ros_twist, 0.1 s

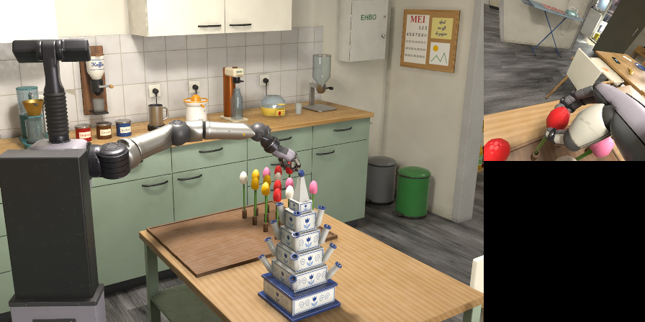R 381 -755 207, 41 -16 -90, -36 -93 -1, 25, tips 13 20 104, 20 57 105, 5 58 105, -8 35 51. Base. Camera -1630 -550 833, 96 -1 -28, -1 -100 -1

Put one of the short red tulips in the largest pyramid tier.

twist: {linear: {x: -0.062, y: 0.011, z: 0.278}, angular: {x: 0.00, y: 0.00, z: 0.00}}
gripper: {position: 0.010}
thumb: {thumb_x: 0.000, thumb_y: 0.000, thumb_z: 0.000}
index: {index_x: 0.000, index_y: 0.000, index_z: 0.000}
middle: {middle_x: 0.000, middle_y: 0.000, middle_z: 0.000}
ring: {ring_x: 0.000, ring_y: 0.000, ring_z: 0.000}
cmd_vel: {linear: {x: 0.000, y: 0.000}, angular: {z: 0.00}}
